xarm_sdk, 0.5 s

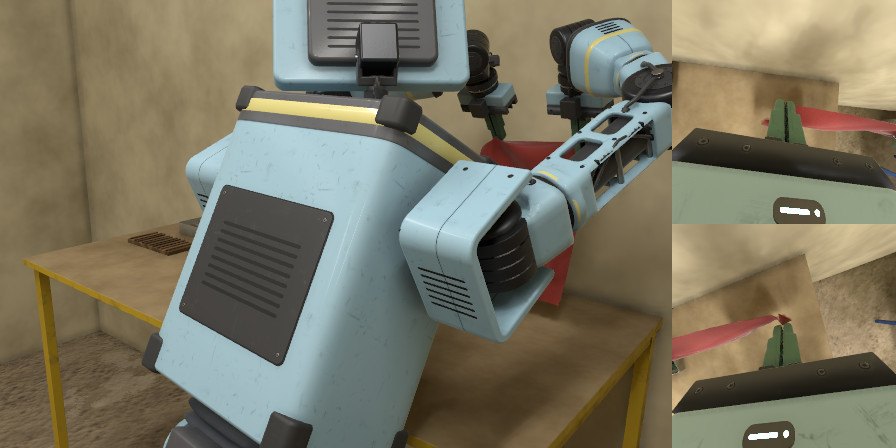R 602 -101 1197, 34 -1 -94, -1 -100 0, 2. L 617 99 1203, 57 0 -82, 0 -100 1, 2. Base. Camera -606 -669 1366, 67 70 -26, 73 -69 1
right.set_servo_cartesian([602.2, -100.7, 1196.9, 179.8, -20.1, -0.3])
right.set_gripper_position(12)
left.set_servo_cartesian([616.6, 99.0, 1202.7, 179.5, -34.7, 0.4])
left.set_gripper_position(16)
base.move(0.0, 0.0, 0.0)

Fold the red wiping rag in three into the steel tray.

right.set_servo_cartesian([602.2, -100.9, 1196.9, 179.7, -20.1, -0.3])
right.set_gripper_position(0)
left.set_servo_cartesian([616.6, 99.5, 1202.7, 179.5, -34.7, 0.5])
left.set_gripper_position(0)
base.move(-1.2, 20.8, 0.1)
